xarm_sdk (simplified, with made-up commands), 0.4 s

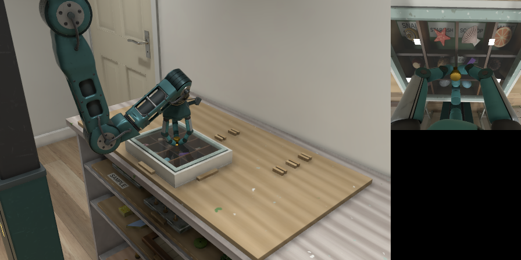R 396 16 81, 0 1 -100, -48 -88 -1, 12, tips 0 -15 151, 11 6 151, -12 7 151. Base. Camera -257 -938 694, 54 71 -45, 79 -61 -1
arm.set_servo_cartesian([396.5, 16.2, 80.8, -179.4, 0.2, -28.5])
arm.set_gripper_position(68)
arm.move_thumb(0.0, -15.3, 151.0)
arm.move_index(11.2, 6.5, 151.0)
arm.move_middle(-12.5, 7.2, 151.0)
base.move(0.0, 0.0, 0.0)

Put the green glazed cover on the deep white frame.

arm.set_servo_cartesian([396.5, 16.2, 80.1, -179.4, 0.2, -28.5])
arm.set_gripper_position(356)
arm.move_thumb(0.0, -43.6, 151.9)
arm.move_index(37.8, 21.4, 151.8)
arm.move_middle(-36.9, 21.0, 151.8)
